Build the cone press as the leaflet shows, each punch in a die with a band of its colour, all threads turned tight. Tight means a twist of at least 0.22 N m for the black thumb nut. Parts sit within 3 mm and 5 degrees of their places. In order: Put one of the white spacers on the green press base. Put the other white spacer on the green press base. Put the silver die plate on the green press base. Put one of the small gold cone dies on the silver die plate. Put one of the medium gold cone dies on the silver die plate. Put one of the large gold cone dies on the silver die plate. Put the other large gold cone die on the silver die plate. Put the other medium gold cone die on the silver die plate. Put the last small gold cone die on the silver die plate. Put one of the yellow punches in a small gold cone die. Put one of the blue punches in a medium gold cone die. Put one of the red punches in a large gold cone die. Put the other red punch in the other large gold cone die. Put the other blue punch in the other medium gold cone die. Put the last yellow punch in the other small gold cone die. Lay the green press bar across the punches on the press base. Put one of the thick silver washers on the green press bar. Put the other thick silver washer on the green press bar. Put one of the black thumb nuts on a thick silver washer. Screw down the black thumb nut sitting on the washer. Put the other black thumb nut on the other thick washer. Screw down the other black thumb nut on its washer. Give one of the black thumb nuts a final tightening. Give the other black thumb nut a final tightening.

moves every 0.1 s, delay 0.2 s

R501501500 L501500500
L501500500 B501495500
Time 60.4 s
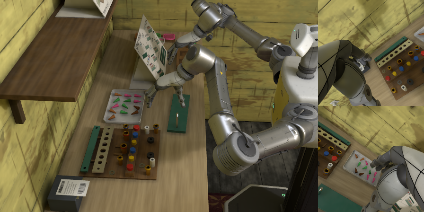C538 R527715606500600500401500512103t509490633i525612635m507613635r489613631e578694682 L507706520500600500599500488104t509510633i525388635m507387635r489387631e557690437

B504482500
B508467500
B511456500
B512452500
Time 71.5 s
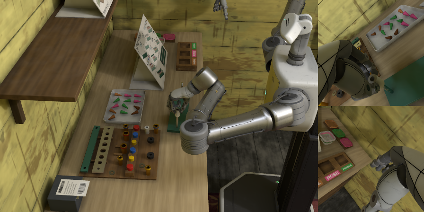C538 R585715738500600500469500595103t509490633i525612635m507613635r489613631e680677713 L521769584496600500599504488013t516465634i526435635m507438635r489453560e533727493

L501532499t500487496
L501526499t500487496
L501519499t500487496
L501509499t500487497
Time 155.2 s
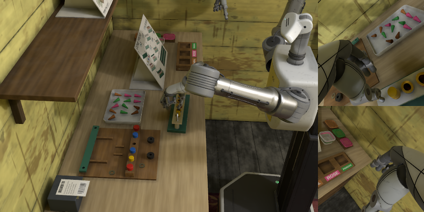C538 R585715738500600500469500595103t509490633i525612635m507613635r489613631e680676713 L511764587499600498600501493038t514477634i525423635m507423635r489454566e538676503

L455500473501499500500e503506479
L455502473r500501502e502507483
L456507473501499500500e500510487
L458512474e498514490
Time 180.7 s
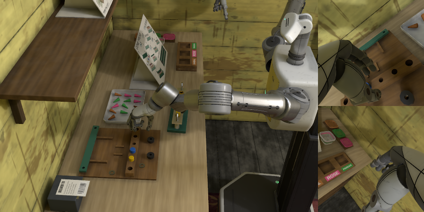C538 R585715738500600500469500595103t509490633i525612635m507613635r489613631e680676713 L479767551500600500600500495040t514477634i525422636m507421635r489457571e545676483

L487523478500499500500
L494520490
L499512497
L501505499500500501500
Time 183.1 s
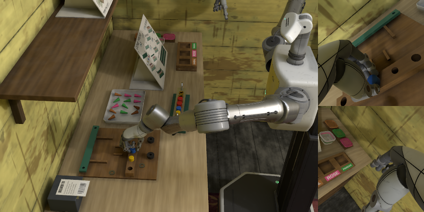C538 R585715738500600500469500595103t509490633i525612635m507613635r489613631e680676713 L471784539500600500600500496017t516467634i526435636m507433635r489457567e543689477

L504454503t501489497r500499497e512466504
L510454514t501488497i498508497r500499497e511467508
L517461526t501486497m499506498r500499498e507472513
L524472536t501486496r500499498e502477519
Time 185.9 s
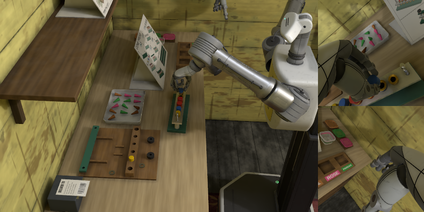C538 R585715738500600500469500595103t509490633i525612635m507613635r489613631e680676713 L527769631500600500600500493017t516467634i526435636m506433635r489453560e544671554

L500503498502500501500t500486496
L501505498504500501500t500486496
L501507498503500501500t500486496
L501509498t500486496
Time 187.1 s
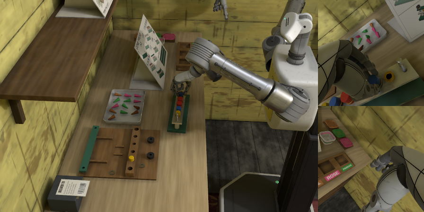C538 R585715738500600500469500595103t509490633i525612635m507613635r489613631e680676713 L527775631499600503600501493017t516467634i526435636m506433635r489453560e542676553

Lt499486496
Lt499486496
Lt500493498i499504499m500503499
L501501499t500499500i500501500m500501500
Lt500501500i500499500m500499500
L501502499
L500496498t500501500i500499500m500499500
L500487498i500499500m500498500
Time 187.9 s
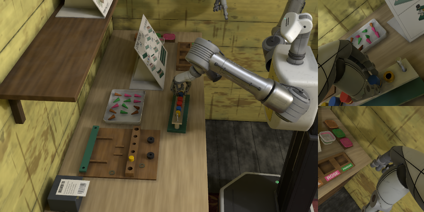C538 R585715738500600500469500595103t509490633i525612635m507613635r489613631e680676713 L527775631499600503600501493020t515469634i526434636m506432635r489453560e541676554

L496480490t499504500i500494500m500495500e505483489
L488480476t499507500i500489500m500492500r500502505e501481475
L481485463m500493500e496485463
L477492455500499500500t500503500r500501506e494491458
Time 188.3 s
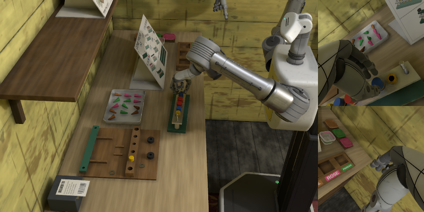C538 R585715738500600500469500595103t509490633i525612635m507613635r489613631e680676713 L526771630499600503600501493023t515470634i526432636m506430635r489453560e542673551

L475497453499499500500r500501506e495495457
L475499454r500501505e496497457
L475500454r500502504e497498456
L476500453r500501502e499499456
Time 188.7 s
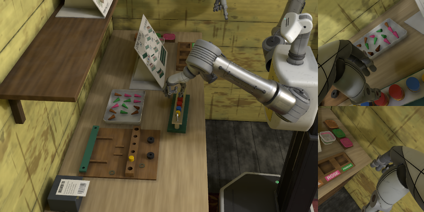C538 R585715738500600500469500595103t509490633i525612635m507613635r489613631e680676713 L517766612499600503600501494037t514476634i526423636m506423635r489455567e540668533

L475501453499499500500e501501457
L475501453e503501458
L475501453e506500459
L475500454
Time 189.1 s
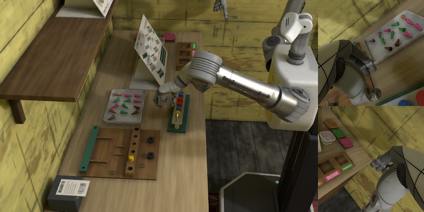C538 R585715738500600500469500595103t509490633i525612635m507613635r489613631e680676713 L506766593499600503600501494037t514476634i526423636m506423635r489457571e540669514

L475501453
L475501453
L476501453499499500500e511501468
L475500453e512499472
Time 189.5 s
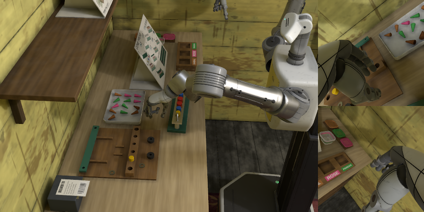C538 R585715738500600500469500595103t509490633i525612635m507613635r489613631e680676713 L495766573499600502600501494037t514476634i526423636m506423635r489457571e543670496

L475500455e511506468
L476501454e509515467
L475504453
L475507453499499500500
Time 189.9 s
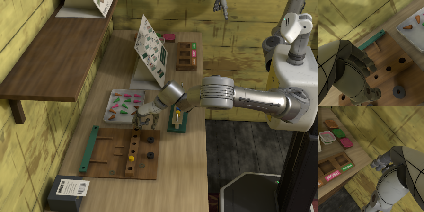C538 R585715738500600500469500595103t509490633i525612635m507613635r489613631e680676713 L485766554499600501600501495037t514476634i526423636m506423635r489457571e547672482

L477512457
L480518462e503520482
L486523471e499523486
L492522483
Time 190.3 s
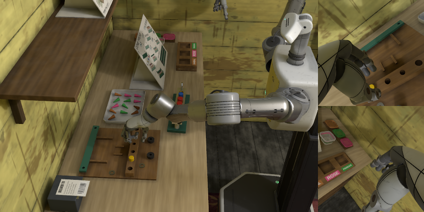C538 R585715738500600500469500595103t509490633i525612635m507613635r489613631e680676713 L474769535500600500600500496037t514476634i526423636m506423635r489457571e551678472

L498516494
L501508499
hold
hold
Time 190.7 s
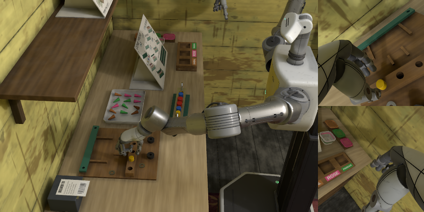C538 R585715738500600500469500595103t509490633i525612635m507613635r489613631e680676713 L470778526500600500600500496037t514476634i526423636m506423635r489457571e550686467

hold
L501508499t501496500i500506500m501503500
L501514500t501494500i500507500m501505500
L501516500i500507499m500505500
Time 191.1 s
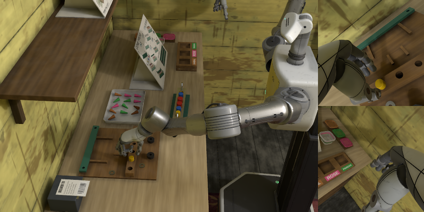C538 R585715738500600500469500595103t509490633i525612635m507613635r489613631e681676713 L470777527500600500600500496037t514476634i526423636m506423635r489457571e550686467

L501515499t501495500i500507499m500505500
L501511499500500500500t501496500i500506500m500505500
L501507499t501496500m500505500
Lt501496500i500505500m500505500
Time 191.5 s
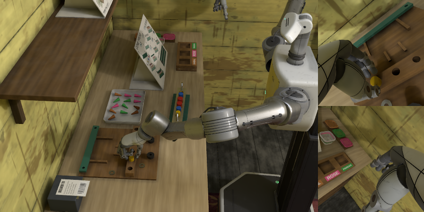C538 R585715738500600500469500595103t509490633i525612635m507613635r489613631e680676713 L470783527500600500600500496024t515470634i526431635m507429635r489457571e549690467

Lt501495500i500506500m500505500
L501501499t500500499i500502500m500503500
Lt501494498i499503499m500502499
Lt501488496i498505497m499504497r500500497
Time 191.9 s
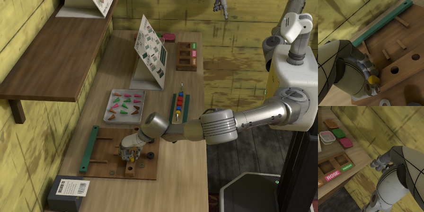C538 R585715738500600500469500595103t509490633i525612635m507613635r489613631e681676713 L470785527500600500600500496016t516467635i526436636m507434636r489457571e548691467

Lt502483495i498507497m499506497
Lt501485496r500500497
L501498499t501486496r500500497
L501489499t501487496r500500497
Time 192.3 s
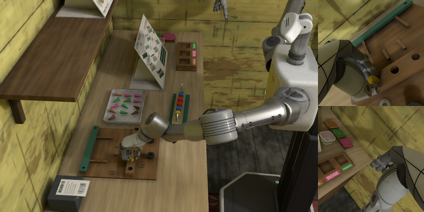C538 R585715738500600500469500595103t509490633i525612635m507613635r489613631e680676713 L470785527500600500600500496014t516466634i526436635m506435635r489457569e548691467

L501479500t501487496r500500497
L501466500t501487496r500499497e508474503
L502456502t501487496r500499497
L507453512t500487496r500499497
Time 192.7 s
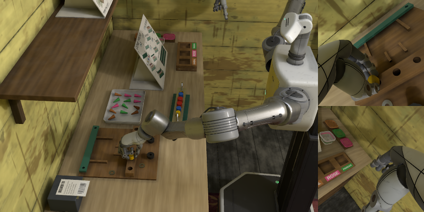C538 R585715738500600500469500595103t509490633i525612635m507613635r489613631e680676713 L470780527500600500600500496014t516465634i526436635m506435635r489457565e549689467

L513457522t500487496
L519468533t500487496r500499498e502475516
L523479541t500487496e496479522
L525489545t500487496r500499499e492486524
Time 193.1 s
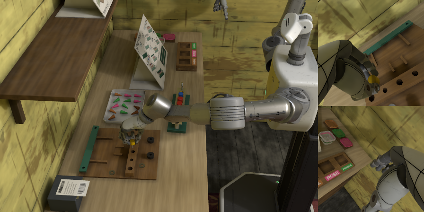C538 R585715738500600500469500595103t509490633i525612635m507613635r489613631e680676713 L473762532500600500600500496014t516465634i526436635m506435635r489455562e554677468

L525495546500501499500t500487496r499499499e489490527
L526499547t500487496e488491530
L526500547t500487496e488492532
L526500547t500487496e488493534
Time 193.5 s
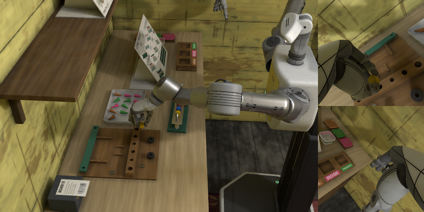C538 R585715738500600500469500595103t509490633i525612635m507613635r489613631e680676713 L482755551500600500600500495014t516465634i526436635m506435635r489454560e551671478

L526500547t499487496e489493537
L527501547t499487496e490493539
L527501546500501500500t499487496e491494541
L526500546t499487496e493494543
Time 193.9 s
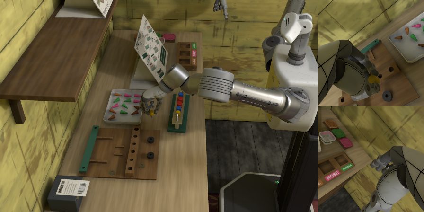C538 R585715738500600500469500595103t509490633i525612635m507613635r489613631e680676713 L493755571500600500600500495014t516465634i526436635m506435635r488454560e545668492

L526500547t499487496e495494545
L526501547t499487496m500506497e497496546
L526501546t499487496e499496546
L527500546501501500500t499487496e502497546
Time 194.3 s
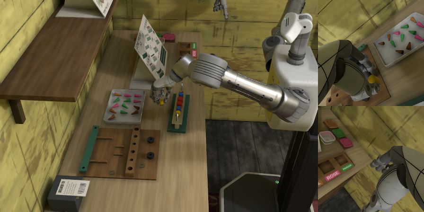C538 R585715738500600500469500595103t509490633i525612635m507613635r489613631e680676713 L503755592500600500600500494014t516465634i526436635m506435635r488454560e542665510

L527500547t499487497e504498547
L526501547t499487497e506500548
L526501547t498487496
L526504546t498487496
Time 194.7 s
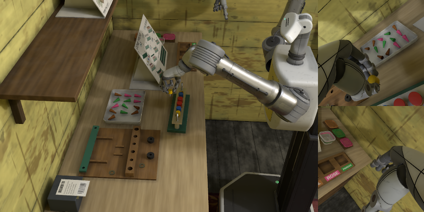C538 R585715738500600500469500595103t509490633i525612635m507613635r489613631e680676713 L514755612500600500600500494014t516465634i526436635m506435635r488454560e542664530

L525507544t498487496
L521518535501501500500t498487496e507513540
L514527524t498487496
L507528511t498487496
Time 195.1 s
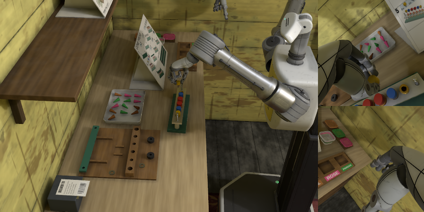C538 R585715738500600500469500595103t509490633i525612635m507613635r489613631e680676713 L526758634500600500600500493014t516465634i526436635m506435635r488454560e546668554

L503523502t498487496
L501513498t498487496
Lt498487496
L501501499t498487496
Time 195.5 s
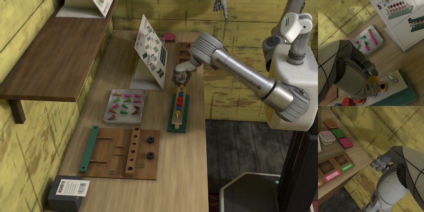C538 R585715738500600500469500595103t509490633i525612635m507613635r489613631e680676713 L528768639500600500600500493014t516465634i526436635m506435635r488454560e545674559

Lt498487496
Lt497487496
Lt497487496
L500500498t497487496
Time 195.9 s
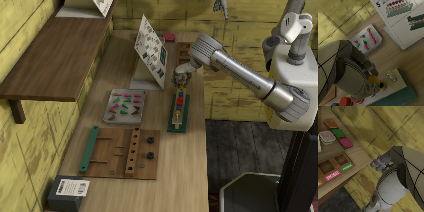C538 R585715738500600500469500595103t509490633i525612635m507613635r489613631e680676713 L528769639500600501600500493014t516465634i526436635m506435635r488454560e545675559

Lt497487496
Lt497487496
Lt497487496
Lt497487496
Lt497487496
L501502498t497487496
L501506498500500499500t497487496
L501508499501500499500t497487496
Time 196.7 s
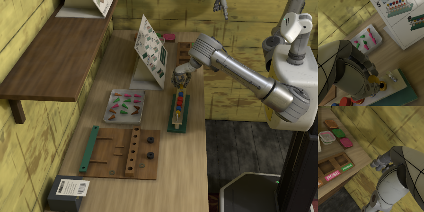C538 R585715738500600500469500595103t509490633i525612635m507613635r489613631e680676713 L528769639500600501600500493014t516465634i526436635m506435635r488454560e544675559

L501509499t496487496
L501508499t496487496
L501507499t496487496
L501507499t496487496
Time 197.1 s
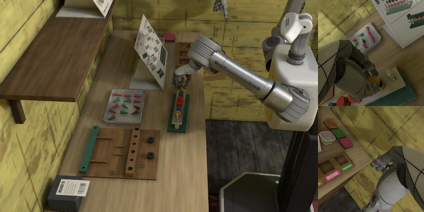C538 R585715738500600500469500595103t509490633i525612635m507613635r489613631e680676713 L528771639501600501600499493014t516465634i526436635m506435635r488454560e543677558

L501508499t496487496
L501507499t496487496m500505498
Lt496487496
Lt496487496
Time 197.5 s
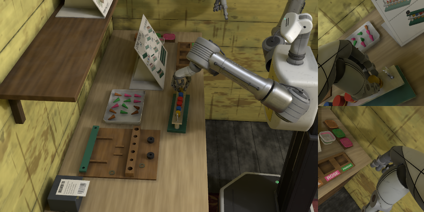C538 R585715738500600500469500595103t509490633i525612635m507613635r489613631e680676713 L528774639501600501600499493014t516465634i526436635m506435635r488454560e543679559

Lt496487496
Lt496487496
Lt498493498i500503499m500503499e502497502
L501501499t500501500i500501500m500501500
L501502499i500499500m500499500
hold
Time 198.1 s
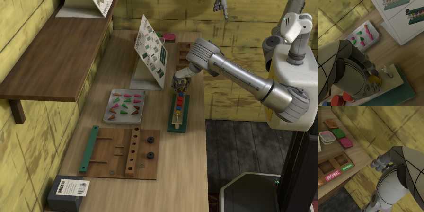C538 R585715738500600500469500595103t509490633i525612635m507613635r489613631e680676713 L528775639501600501600499493014t516466634i526436635m506434635r488454560e543679560

L500496498t500500499i500498500m500499500
L500485498t500501500m500498500
L492479491t499505500i500494500m500495500r500500501
L478480479t499508500i500490500m500491500r500502505e497485476
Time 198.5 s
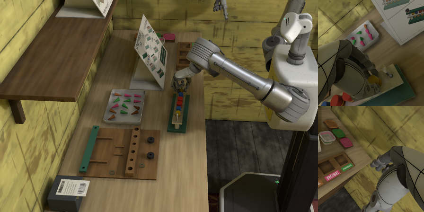C538 R585715738500600500469500595103t509490633i525612635m507613635r489613631e680676713 L528775639501600501600499493017t516467634i526435636m506433635r488454560e543679560

L465486469t498510500i500488500m500489500r501503507e493489467
L459492464t499509500i500489500m500490500r501503507e490495464
L457497462t499505500r501501506e489500464
L458499463r500500504e491502466
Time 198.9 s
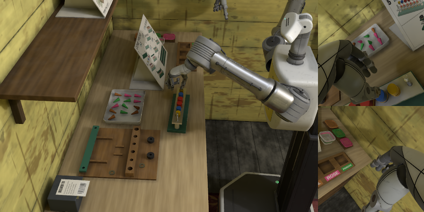C538 R585715738500600500469500595103t509490633i525612635m507613635r489613631e680676713 L520767632501600501600499493033t514475634i526425636m506425635r489456564e542673550

L458501463e492504467
L458500463r500500502e494504469
L457500462499499501500
L458500463
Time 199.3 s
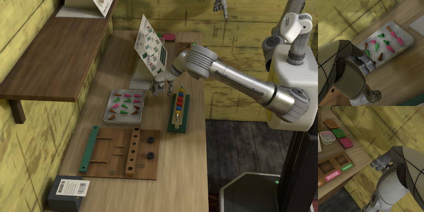C538 R585715738500600500469500595103t509490633i525612635m507613635r489613631e680676713 L499766614502600501600498493045t514480634i526419636m506418635r489457570e537674531

L458501463
L458501463e497506476
L458501463e498506480
L457499463e498507482
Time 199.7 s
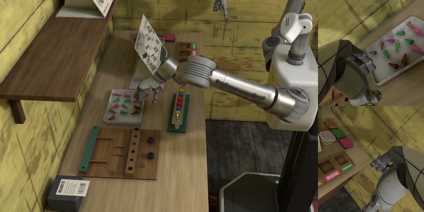C538 R585715738500600500469500595103t509490633i525612635m507613635r489613631e680676713 L481766598501600500600499493045t514480634i526419636m506418635r490457572e535678519

L458500463e498509484
L458500463e497510487
L458500463e497511490
L458500463e496513493
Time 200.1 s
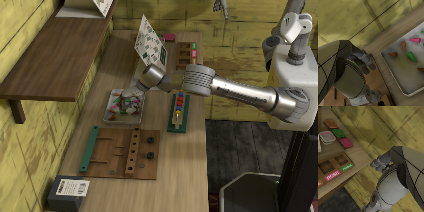C538 R585715738500600500469500595103t509490633i525612635m507613635r489613631e681676713 L465766585501600500600499493045t514480634i526419636m506418635r490457572e535680513

L458501464e495516496
L458501464e495517499
L458503463e494520503
L459506464500499502500
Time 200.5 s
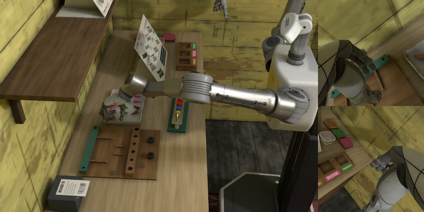C538 R585715738500600500469500595103t509490633i525612635m507613635r489613631e681676713 L446766569502600500600498493045t514480634i526419636m506418635r490457572e533685509

L461512466
L465521470
L475526478
L487526488
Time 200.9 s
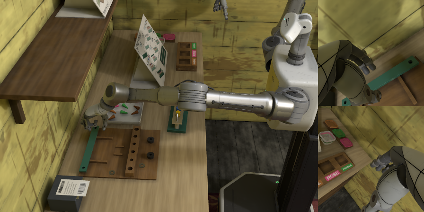C538 R585715738500600500469500595103t509490633i525612635m507613635r489613631e681676713 L427770552501600501600499494045t514480634i526419636m506418635r490457572e529701512

L496518496
L501509499
hold
hold
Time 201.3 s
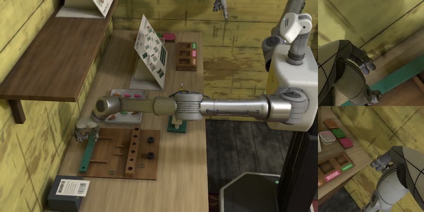C538 R585715738500600500469500595103t509490633i525612635m507613635r489613631e681676713 L421779548500600501600500494045t514480634i526419636m506418635r490457572e528709515

hold
hold
hold
L503500500
